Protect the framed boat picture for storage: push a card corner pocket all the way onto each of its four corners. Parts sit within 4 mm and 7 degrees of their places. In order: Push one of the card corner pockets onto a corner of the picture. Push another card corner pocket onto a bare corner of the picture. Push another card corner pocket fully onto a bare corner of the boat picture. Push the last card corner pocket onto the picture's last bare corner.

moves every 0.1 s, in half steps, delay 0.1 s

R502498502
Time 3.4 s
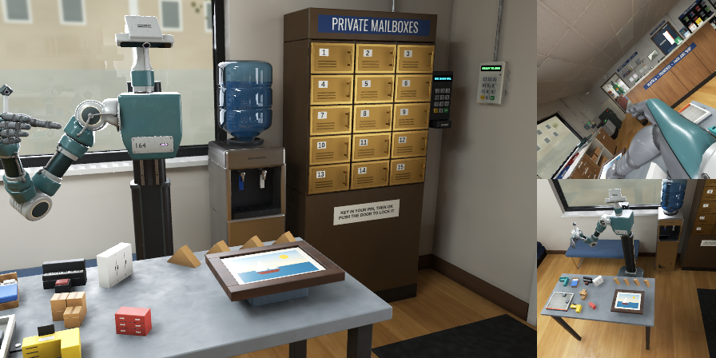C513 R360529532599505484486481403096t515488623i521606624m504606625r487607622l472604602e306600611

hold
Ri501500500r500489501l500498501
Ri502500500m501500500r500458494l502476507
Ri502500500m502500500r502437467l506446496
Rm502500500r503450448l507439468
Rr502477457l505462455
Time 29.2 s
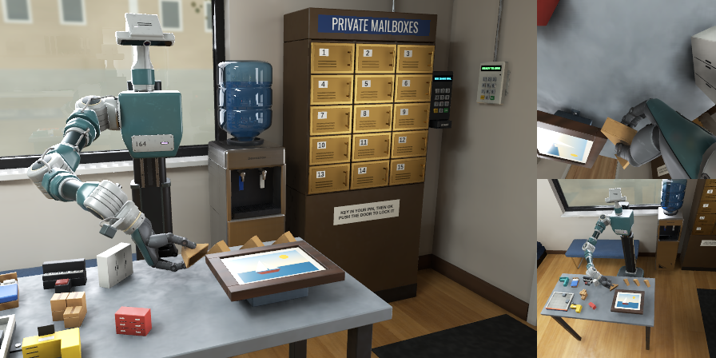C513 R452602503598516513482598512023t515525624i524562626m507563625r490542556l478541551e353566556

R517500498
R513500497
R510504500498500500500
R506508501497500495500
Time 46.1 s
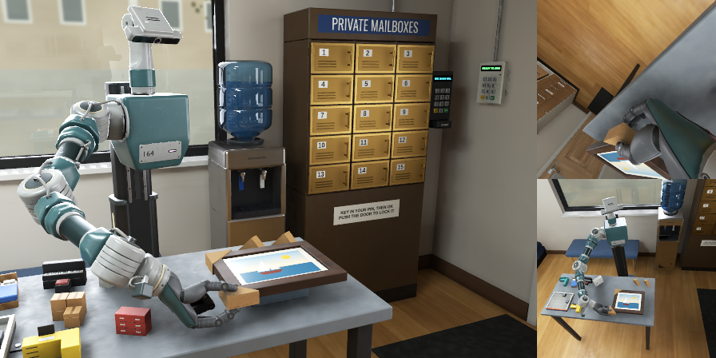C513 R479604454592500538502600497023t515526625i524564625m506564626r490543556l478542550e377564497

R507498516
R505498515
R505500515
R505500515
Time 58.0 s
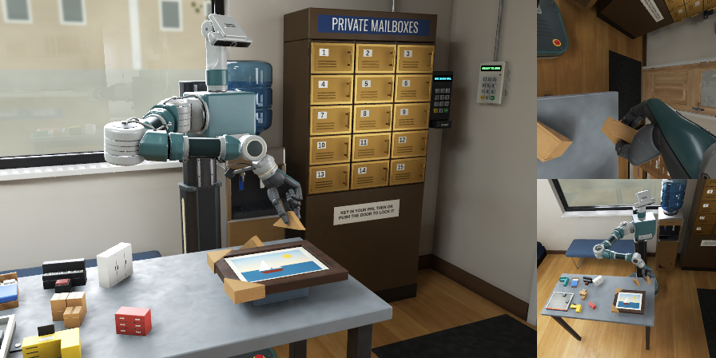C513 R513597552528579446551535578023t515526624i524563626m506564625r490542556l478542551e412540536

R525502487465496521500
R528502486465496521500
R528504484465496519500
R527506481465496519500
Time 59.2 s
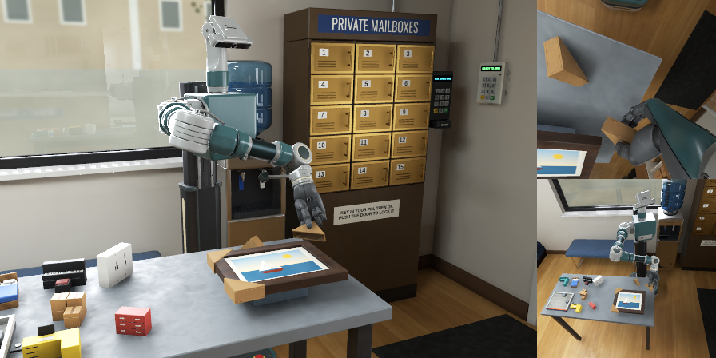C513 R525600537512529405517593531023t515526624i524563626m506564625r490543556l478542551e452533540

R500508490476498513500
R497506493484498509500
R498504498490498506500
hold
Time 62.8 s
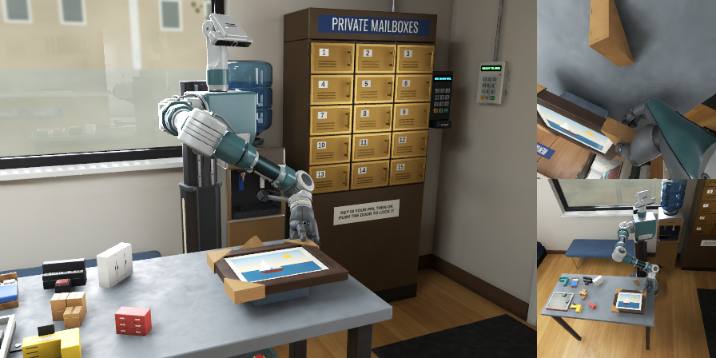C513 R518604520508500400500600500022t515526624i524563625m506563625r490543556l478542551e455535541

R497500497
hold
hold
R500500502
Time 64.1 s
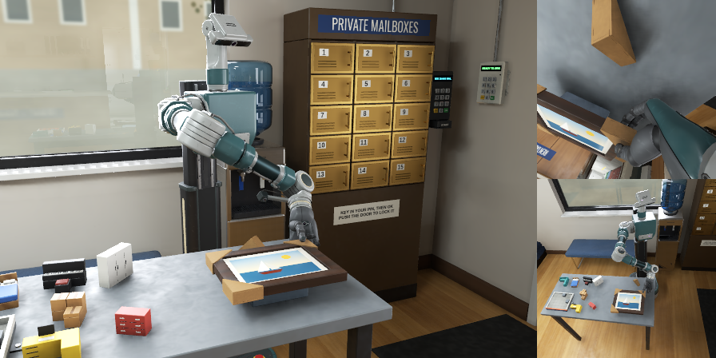C513 R518604519508500400500600500027t515523625i524565625m506565625r490543556l478542551e455535541

R498492528510500500500t500491500i500512500m500511500r500499502l500500503
R496488546520500502500t500488500i500515500m500514500r500498506l501498505
R495486556531500501500t500492500m500511500r500498504l500499503
R494482546532498495500t500497500r500497504l501498505
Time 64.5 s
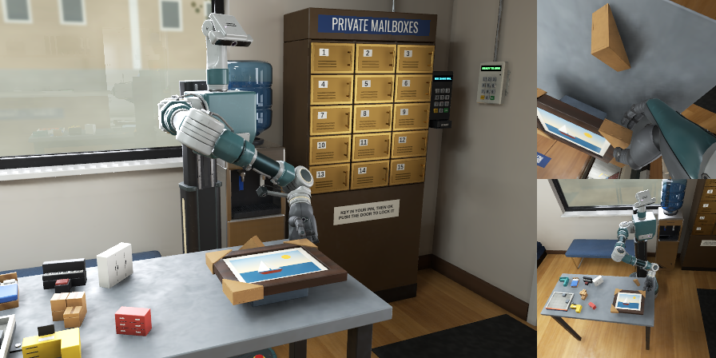C513 R517602526508510401499599510050t515513625i524578626m506578625r490541560l478540555e453533540

R492480525528498486500r500498503l501498503
R487478513527498481500r500499503l501499503
R480476514528498478500r500500502l500500502
R473478519528498476500
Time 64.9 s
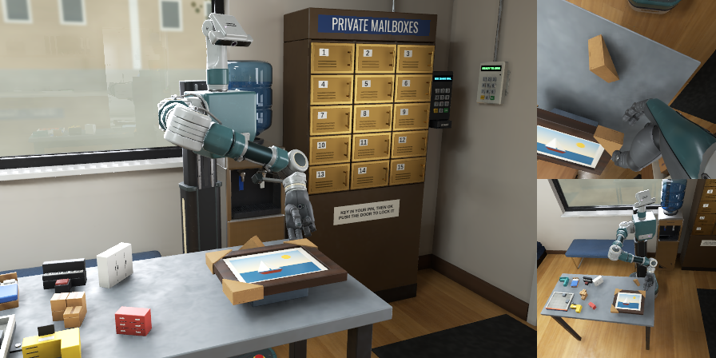C513 R515599531511530405508595531054t515512625i524581626m506581625r490539564l479539559e442531537

R466480521530498476500r500501502
R460482524530498478500e410492492
R456482523530498478500e404492497
R453484524530498476500e397500503
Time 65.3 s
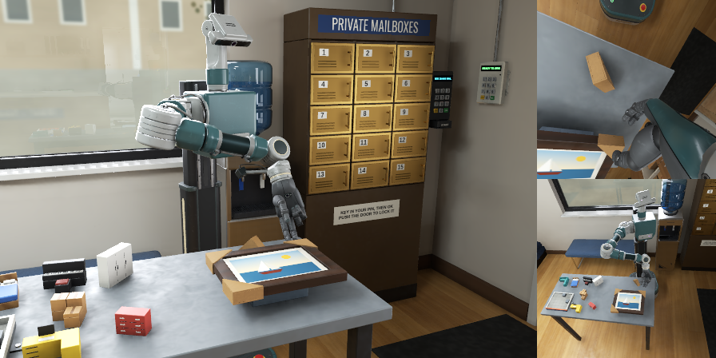C513 R508596535519546413523584550054t515512625i524581626m506581625r490540566l479539560e423530535

R451486526530498476500e391504508
R449490525530498476500
R449490525530498478500
R447496525530498478500
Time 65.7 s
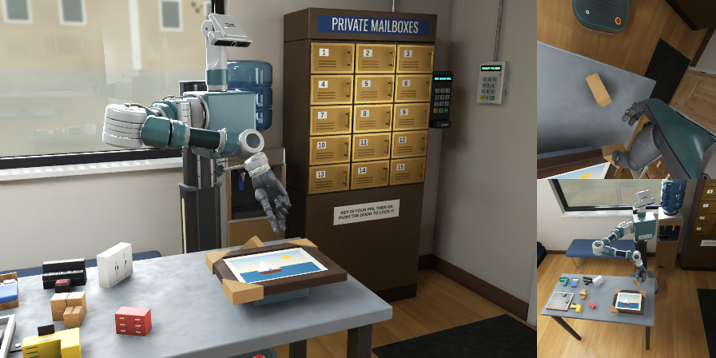C513 R499594541529560425535566566054t515512625i524581626m506581625r490540566l479539560e401531538

R450494523530498478500
R450496521530498476500
R454498520530498476500
R457500519530498476500
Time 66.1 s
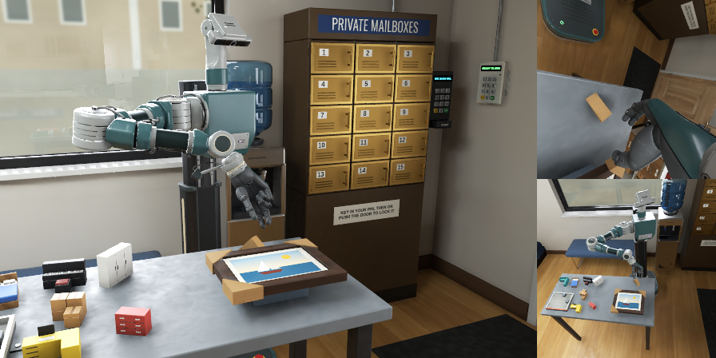C513 R489594545540568439543545579054t515512625i524581626m506581625r490540566l479539560e380533546

R461502518530498478500
R468504515530498478500
R473504510528498478500
R482506506525498479500
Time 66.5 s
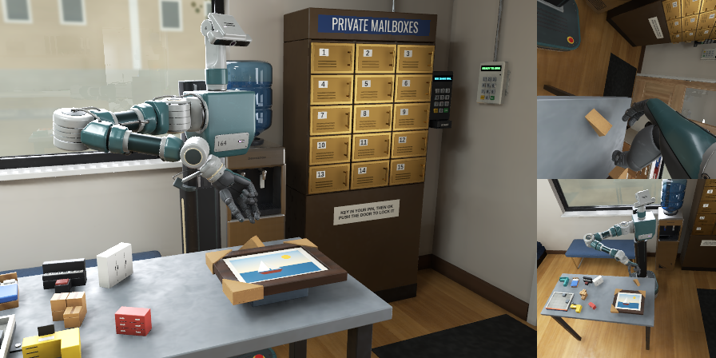C513 R481594549552572455547520586054t515512625i524581626m506581625r490540566l479539560e368534556

R489506504522498483500
R495504503517498488500
R497502503510498490500
R499500504505500495500
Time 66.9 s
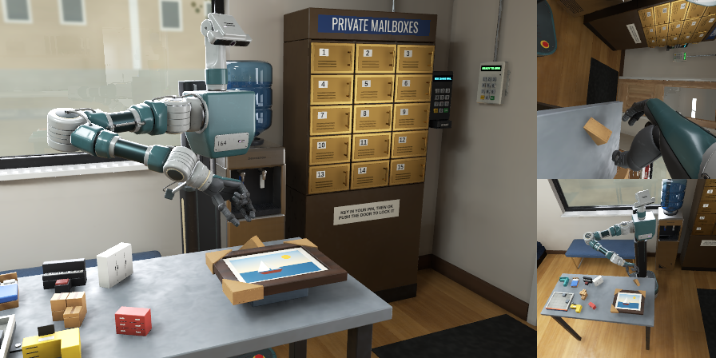C513 R479595550561572465548502588054t515512625i524581626m506581625r490540566l479539560e364535558

hold
hold
hold
R508518502500498500500t500505500i500495500m500495500e505516495
R517538498
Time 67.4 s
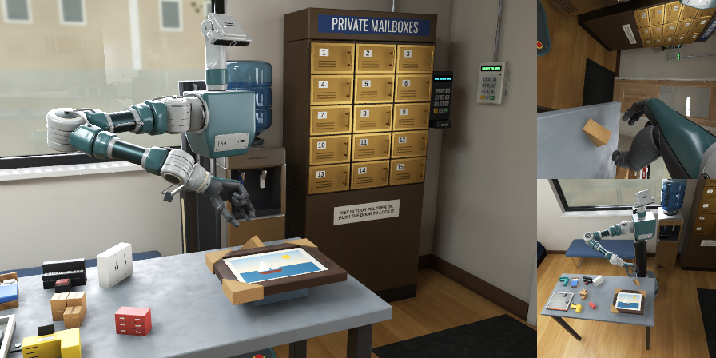C513 R479595550562571466548500588054t515512625i524581626m506581625r490540566l479539560e365536558

R527558492500498500500t500505500i500495500m500495500
R531562489t500504500i500495500m500495500
R527556492t500504500i500494500m500495500
R520540494t500504500i500494500m500495500
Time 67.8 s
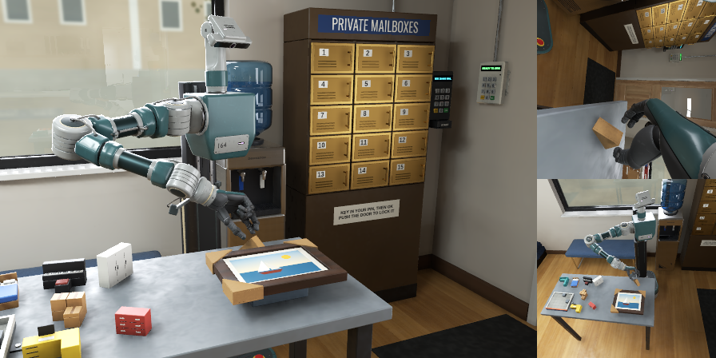C513 R485607548562571467547500588041t515518625i524574626m506574625r490540566l479539560e372541553

R511524496t500505500i500494500m500495500
R506514499t500505500i500494500m500495500
R504506501t500505500i500494500m500495500
Rt500505500i500494500m500495500
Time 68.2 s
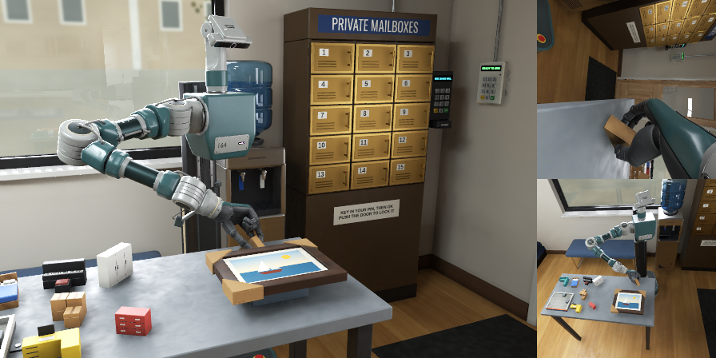C513 R487612546562571467547500588028t515524625i524566626m506568625r490540566l479539560e374543551

Rt500505500i500494500m500495500
Rt500501500i500499500m500495500
R500492502t500506499i499497499m500499499
R500480502t501511497i499495498m500498498r500500498l500500498
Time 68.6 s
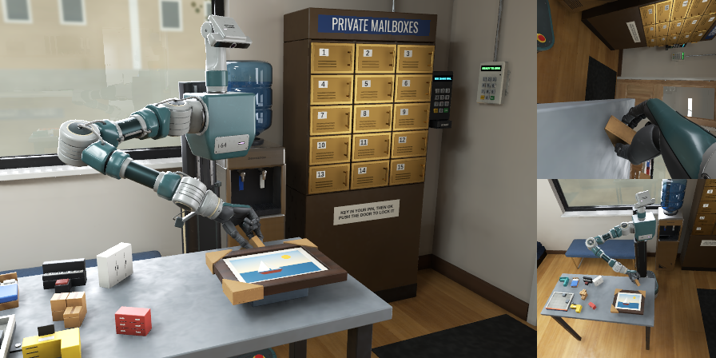C513 R487612546562571467547500588024t515524625i524564626m506564626r490540566l479539560e374543551

R501456504t501515496i499493498m500496498r500500497l501500497
R501436504m500495498
R501436504t501512497r500500497l501501497
R502452502r500500497
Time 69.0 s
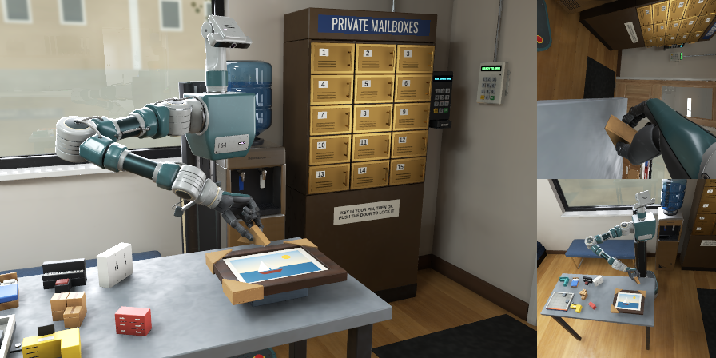C513 R487601546562571467547500588023t515527624i524564626m506565625r490540562l479539557e372539552

R500476502l500500498
Rr500500497l500500498
R501498504
Rr500501497l500501498
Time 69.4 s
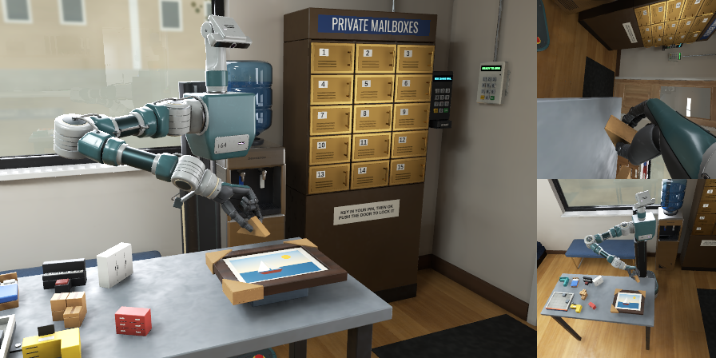C513 R487598546562571467547500588023t515527624i524564626m506565625r491540559l479540554e371539553

hold
B502501502
Rt502512497r499501499l500501498 B506507508
B513516517
B520526527
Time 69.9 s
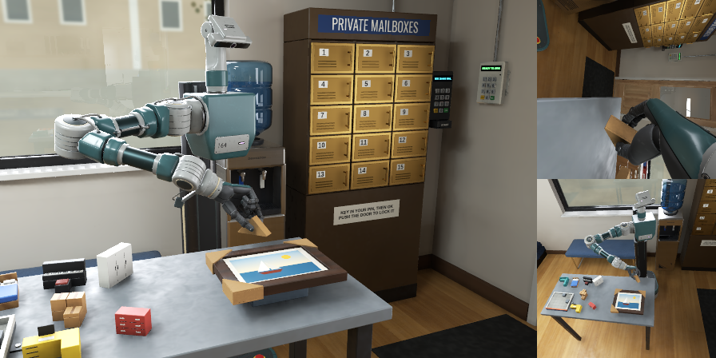C513 R489598547563571468546500589023t515527624i524564626m506565625r490541557l478541552e377539551

Rr500502499 B527534535
R506500501 B533541542
B537547548
B540552553
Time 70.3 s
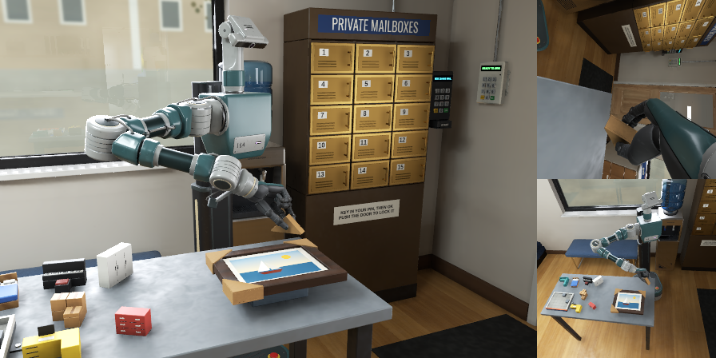C513 R519598551566571474536500593023t515527624i524564626m506564625r490543556l478541551e409539543

B542555557
B543557559
B544557560
B543557558
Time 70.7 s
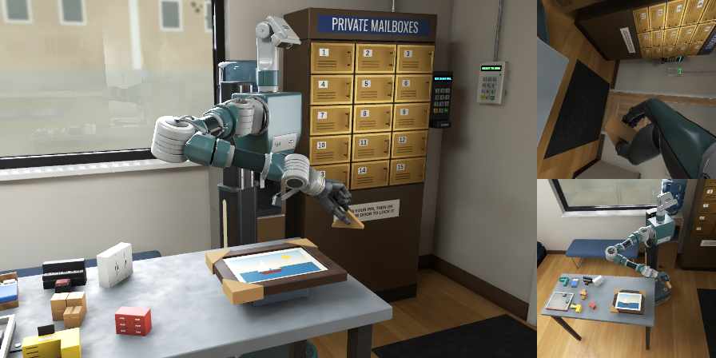C513 R563599564569571485521500598023t515527624i524564626m506564625r490543556l478541551e456539539

B541554555
B538550551
B534544546
B530538540
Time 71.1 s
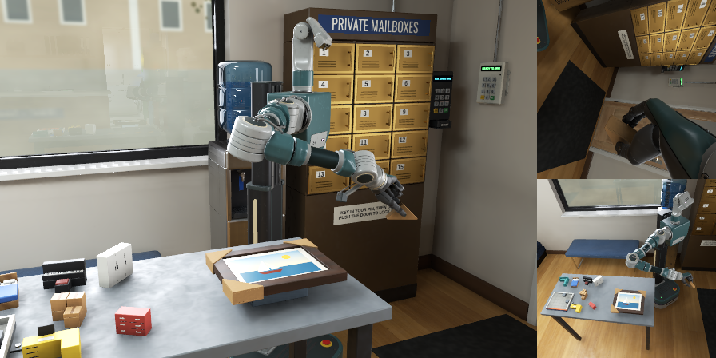C513 R603598584570571496506500600023t515527624i524564626m506564625r490543556l478541551e499538542

B524530532
B518522523
B510513514
hold
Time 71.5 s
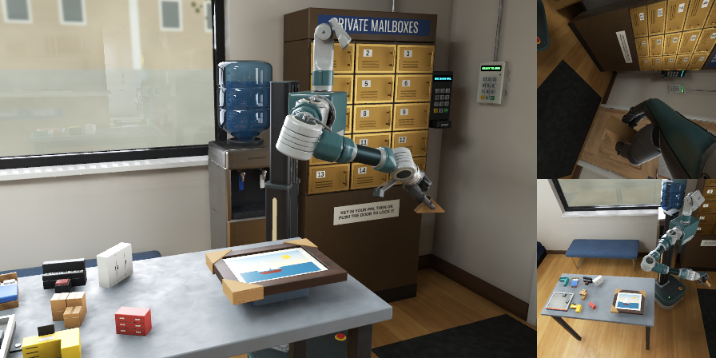C513 R624599597570571502497500600023t515527624i524564626m506564625r490543556l478541551e520538546

hold
hold
hold
hold
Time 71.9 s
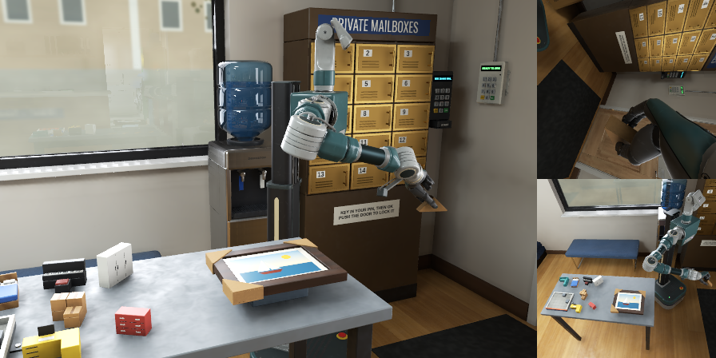C513 R623598597570571502497500600023t515527624i524564626m506564625r490543556l478541551e520539546

hold
hold
hold
R498496502497506505500
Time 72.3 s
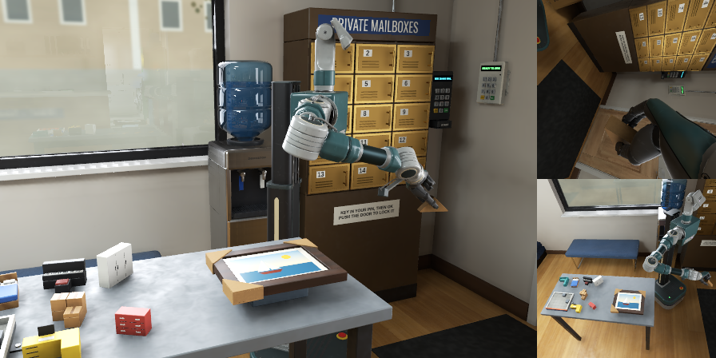C513 R624598597570571502497500600023t515527624i524564626m506564625r490543556l478541551e520539546

R498494502491514510500
R495492495488522518500
R491492486485528521500
R486492472484530523500
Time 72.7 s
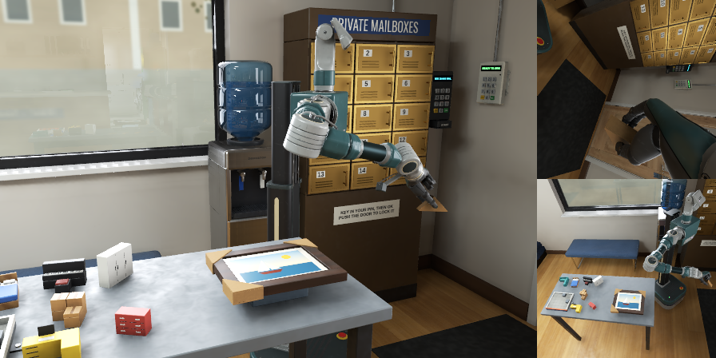C513 R623598596564577491507506600023t515527624i524564626m506564625r490543556l478541551e521536546

R480492461485530521500
R474494451484530523500
R470494442484532523500
R468496433484532523500
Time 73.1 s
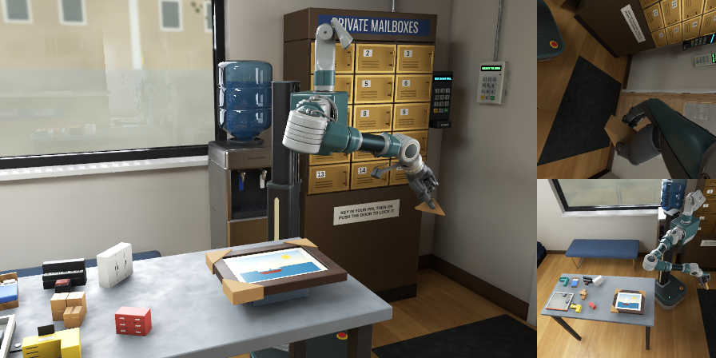C513 R619597586547583470525519595023t515527624i524564626m506564625r490543556l478541551e519534546

R464496426484530523500
R461498419483528523500
R458498413483530523500
R455498408484530523500
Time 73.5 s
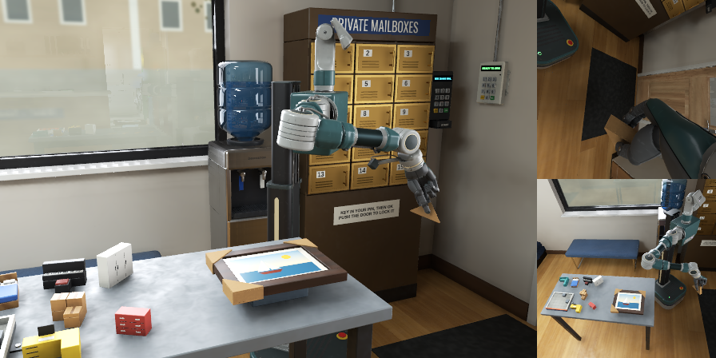C513 R610597569526585453540535585023t515527624i524564626m506564625r490543556l478541551e514534547

R452498405485530521500
R452500405485528521500
R452500405485528521500
R452500403485526521500
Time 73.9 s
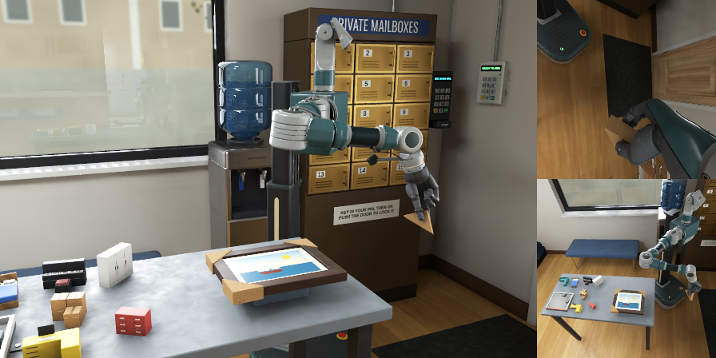C513 R600596549502582442550549571023t515527624i524564626m506564625r490543556l478541551e510534548

R452502403485526521500
R450502403485526521500
R450502404485528521500
R448502404485528521500
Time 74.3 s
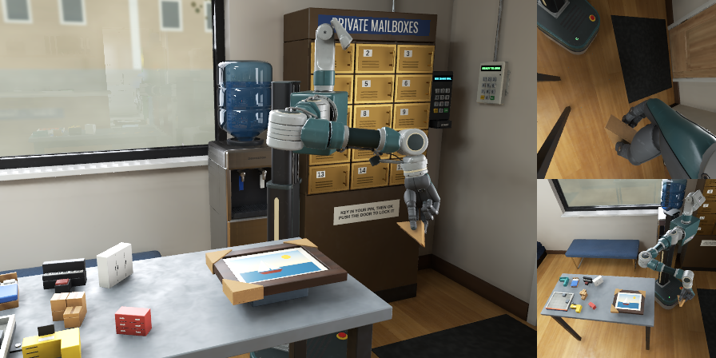C513 R589597529479574436553563556023t515527624i524564626m506564625r490543556l478541551e509534548

R450504404485526521500
R448504404483526521500
R448504404483528521500
R448504406483528521500
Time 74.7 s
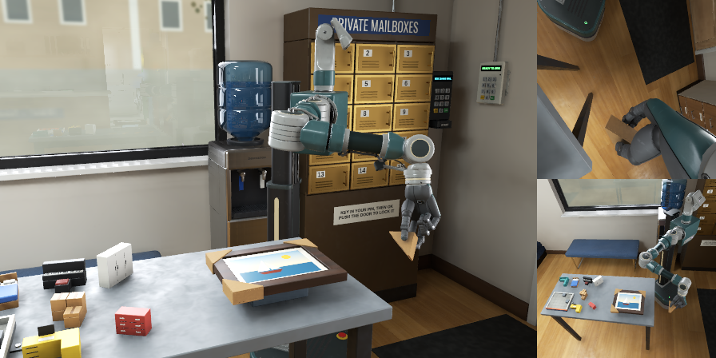C513 R578597508457563435552576539023t515527624i524564626m506564625r490543556l478541551e511534548

R449506408485528521500
R450508415484530523500
R451508419483530523500
R453508426483528523500
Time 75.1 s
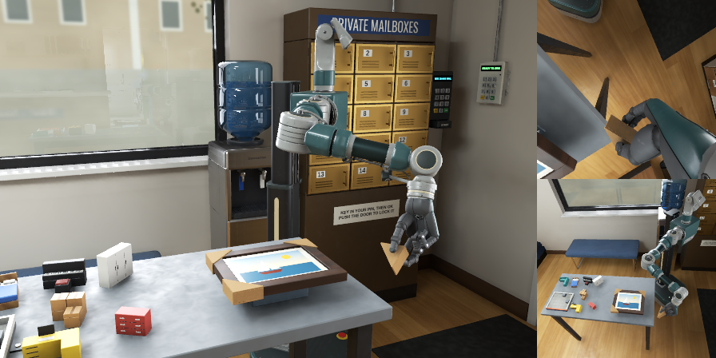C513 R566598490435548441545587520023t515527624i524564626m506564625r490543556l478541551e519536546

R455508434483528523500e561492491
R458508443484528523500e574490492
R462504450483528521500
R469508464485526519500
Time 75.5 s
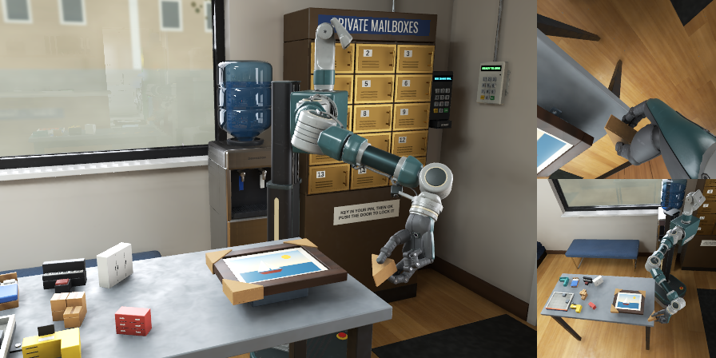C513 R557599477417529452533594502023t515527624i524564626m506564625r490543556l478541551e531535545

R475508476488522516500
R482506488491516512500
R489502495494510509500
R494500501
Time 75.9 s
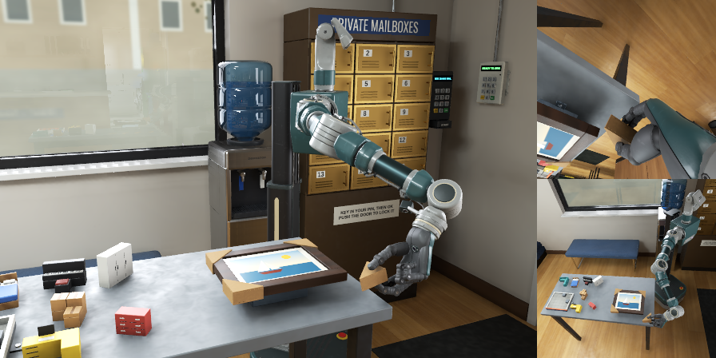C513 R552600472409517463522597490023t515527624i524564626m506564625r490543556l478541551e540538545

R497500503498500502500
hold
hold
hold
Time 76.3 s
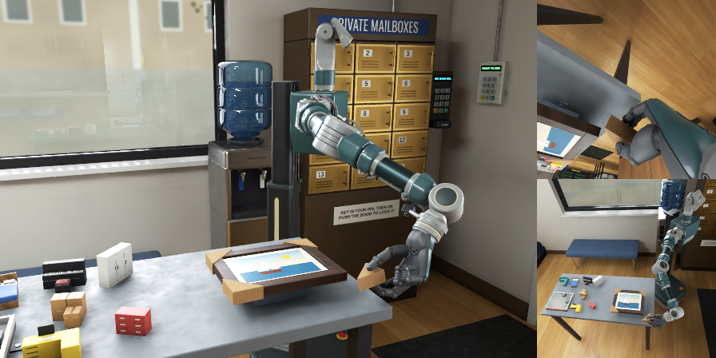C513 R551601472408515463521597489023t515527624i524564626m506564625r490543556l478541551e540539545

hold
R499496504
R497494505i498492497
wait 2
R499498504
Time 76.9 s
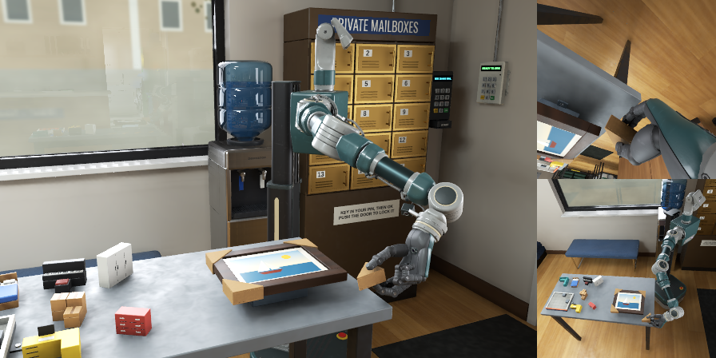C513 R551600472408515463521597489023t515526624i523564625m506564625r490543556l478541551e540538545

hold
hold
R490498506
R483500511502500502500
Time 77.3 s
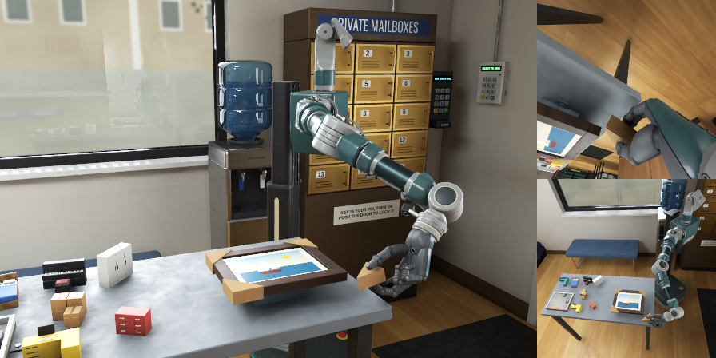C513 R551600472408515463521597489023t515526624i523564625m506564625r490543556l478541551e539538545

R477502511502498502500
R479502512502498502500
R479500512
R483498512
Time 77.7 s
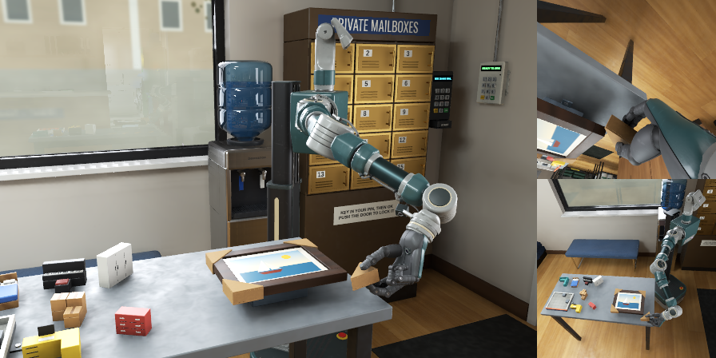C513 R547601473408514462519598490023t515526624i523564625m506564625r490543556l478541551e535538545

R483498511
R486500509
R490504506502500502500
R493506505503500507500
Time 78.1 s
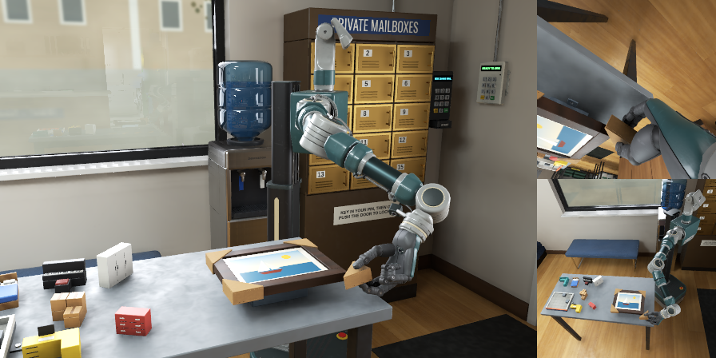C513 R544601475408514462519598490023t515526624i523564625m506564625r490543556l478541551e532538545

R495506505505500513500
R490506508510500521500
R490504510510500521500
R488502509507500516500
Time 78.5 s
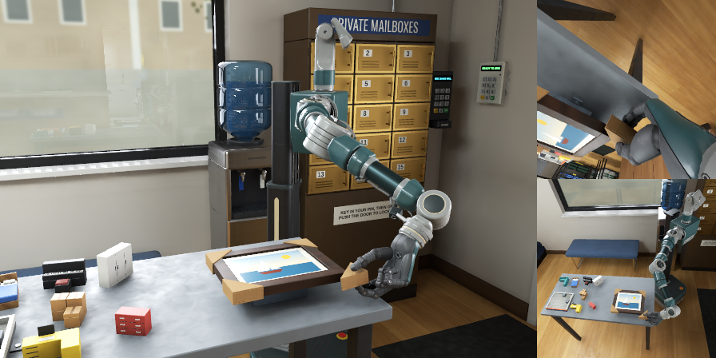C513 R543603475407506463508600495022t515526624i523564625m506564625r490543556l478541551e537540545

R486500509504500511500
R484500509503500507500
R486500509503500505500
R486498509501500504500
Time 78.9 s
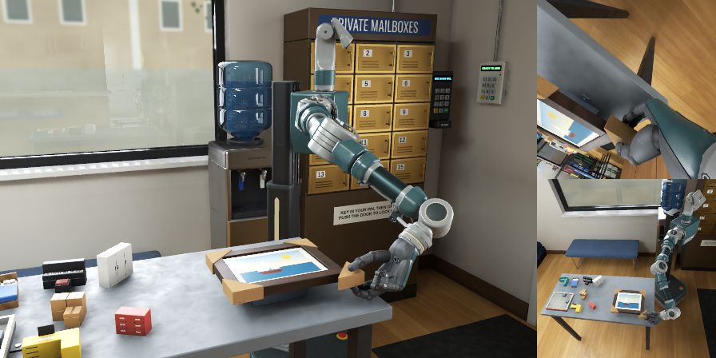C513 R541603476407501463501600498022t515526624i523563625m506564625r490543556l478541551e537541545

R488498508
R488498508
R488498508500500500500
R486498509i500493498
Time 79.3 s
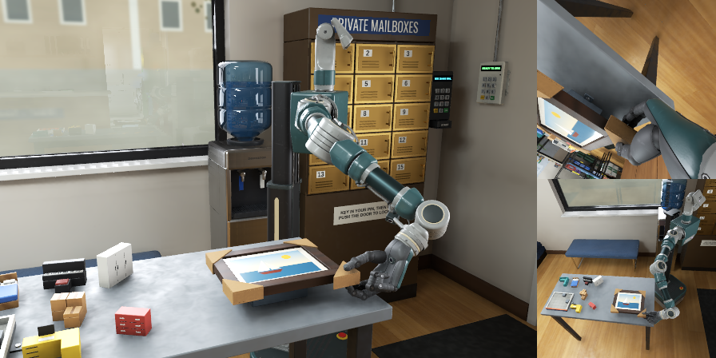C513 R539603477407499462500600499022t515526624i523563625m506564625r490543556l478541551e535540545

R486498509
R486498509
R486498507
R488498508
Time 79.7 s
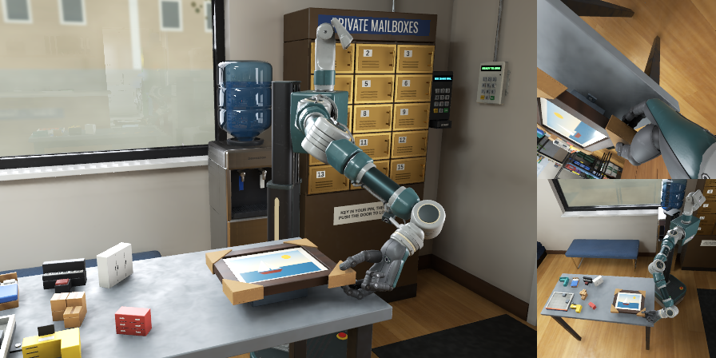C513 R537603478407499462500600499022t515526624i524563625m506564625r490543556l478541551e533540545

R486498509
R486498509
R486498509
R488498508
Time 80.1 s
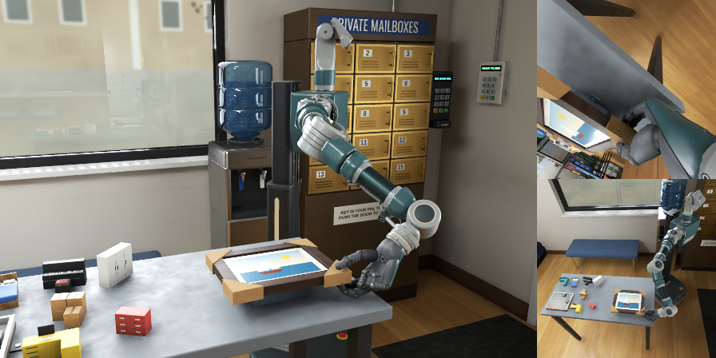C513 R535603479407499462500600499023t515526624i524563625m506564625r490543556l478541551e530539545

R490498506
hold
hold
hold
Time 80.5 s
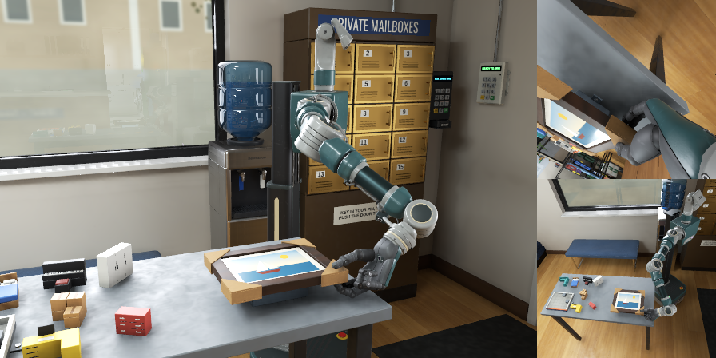C513 R534603480407499462500600499023t515526624i524563625m506564625r490543556l478541551e529539545

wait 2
R497496503t501506499i499497499m500498499
Rt499500500i500499500m500499500
Rt500499500i500501500m500501500
Rt500498500i500501500m500502500
R499496504t500498500i500502500m500502500
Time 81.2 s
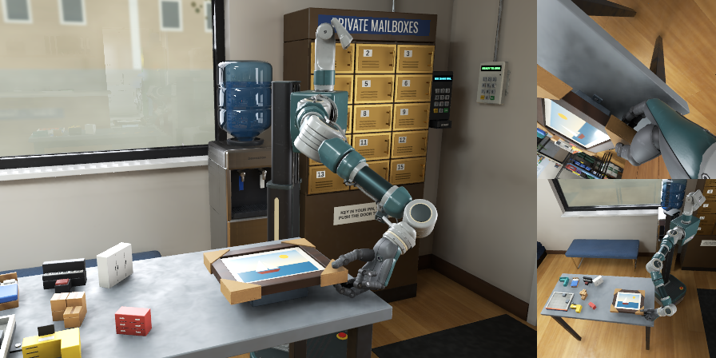C513 R533603480407499463500600499026t515524625i524565625m506566625r490543556l478541551e529539545

R503496505t500497500i500503500m500503500
R513494507501500494500t500493500i500511500m500508500r500498504l500500502
R524492512505500489500t500488500i500515500m500514500r500499503l500499503
R539488519509500479500t500485500i499517500m500517500r500498507l501498506
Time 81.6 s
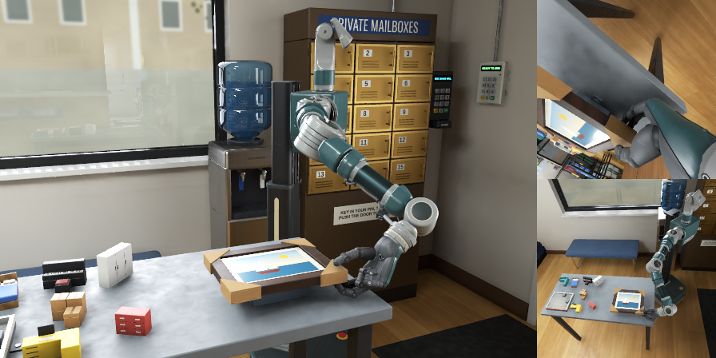C513 R536603480407503463503600500042t515517625i524575626m506574625r490542559l478541552e529539545

R550482526512500474500t500486500i499514500m500515500l500499503
R551458526510500474500t500492500r500500504
R546434525509500477500r500500502l500500502
R542412522510500474500r500500502
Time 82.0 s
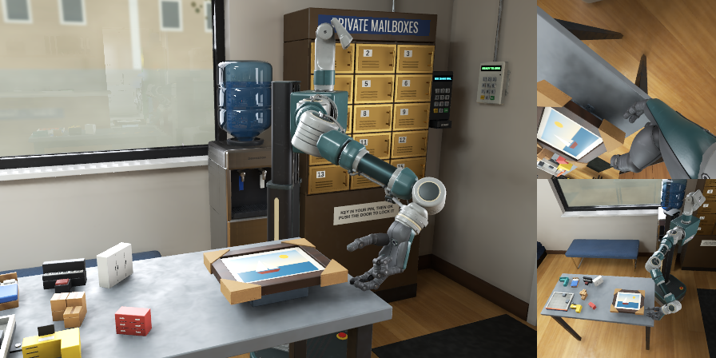C513 R546596485409522463520598507069t515505625i523589626m506589625r490541564l478540556e525535545

R542404522513500468500m500501500
R533408518513500468500l500500502
R522422513510500474500r500499501
R509442506509500479500
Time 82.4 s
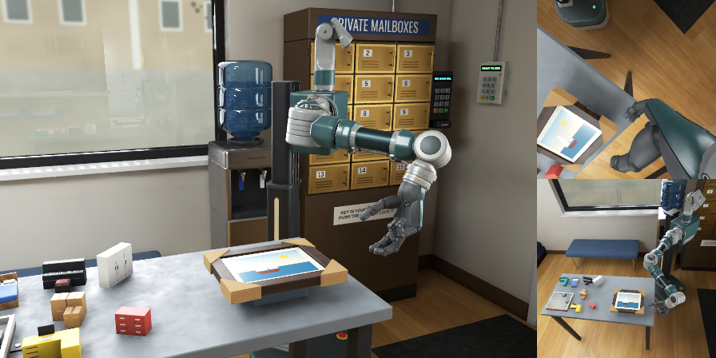C513 R553579488417543466540590516070t515504625i523589626m506589625r490541566l478540559e520531546

R503458503505500487500l501499501
R500478502504500493500
hold
hold
